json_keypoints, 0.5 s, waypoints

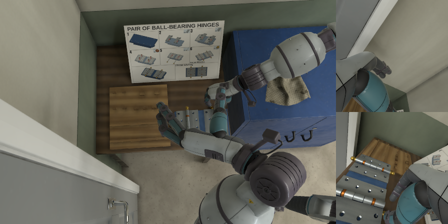R 528 -384 75, 0 14 -99, 98 18 3, 14, tips 22 33 153, 23 80 155, 9 55 93. L 616 -146 707, 43 -82 -37, -85 -51 15, 119, tips 21 14 152, 30 -130 154, 6 -130 154. Base. Camera 602 88 1385, 8 -27 -96, -96 -29 0
{"right": {"points": [528.2, -400.9, 193.8, 511.8, -386.7, 74.6, 545.1, -380.7, 75.5], "thumb": [21.8, 33.1, 153.1], "index": [23.2, 80.0, 154.7], "middle": [8.5, 54.7, 92.8]}, "left": {"points": [564.3, -46.9, 750.9, 557.1, -181.2, 717.0, 675.0, -110.4, 696.8], "thumb": [21.5, 13.5, 151.9], "index": [29.9, -129.6, 153.6], "middle": [5.8, -130.1, 154.5]}, "base": [0.0, 0.0, 0.000]}

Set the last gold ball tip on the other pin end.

{"right": {"points": [513.5, -422.8, 188.9, 498.1, -408.2, 69.7, 529.6, -402.6, 70.6], "thumb": [21.7, 34.7, 153.1], "index": [22.9, 80.6, 154.5], "middle": [8.7, 54.4, 92.7]}, "left": {"points": [564.0, -47.1, 750.8, 557.0, -181.4, 717.0, 674.9, -110.5, 696.9], "thumb": [21.3, 13.5, 151.9], "middle": [5.7, -130.0, 154.5]}}
